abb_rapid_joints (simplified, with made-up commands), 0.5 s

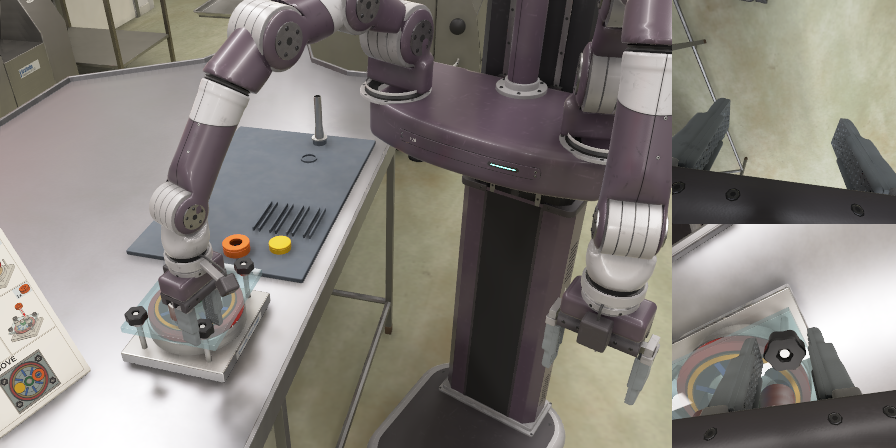R joints 5 57 25 61 0 37 80, 547 -232 907, 0 0 -100, 100 10 0, 43. L joints 21 26 27 108 0 19 -21, 377 312 993, 0 0 -100, 0 100 0, 94. Torso joints 828. Base. Camera 1026 430 1630, -64 -52 -56, -61 79 -3
T_ROB_R: MoveAbsJ [5.0,57.0,24.5,61.1,-0.2,37.3,79.6], v10, fine, tool0;
T_ROB_R: g_MoveTo 42.8;
T_ROB_L: MoveAbsJ [21.3,25.9,27.1,108.0,0.1,19.0,-21.4], v10, fine, tool0;
T_ROB_L: g_MoveTo 94.0;
Set_torso [827.7];
Set_base [0.0,0.0,0.0];

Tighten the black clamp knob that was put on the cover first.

T_ROB_R: MoveAbsJ [5.1,54.4,24.7,62.8,-0.2,38.2,79.4], v40, fine, tool0;
T_ROB_R: g_MoveTo 47.8;
Set_base [-0.2,0.0,0.0];
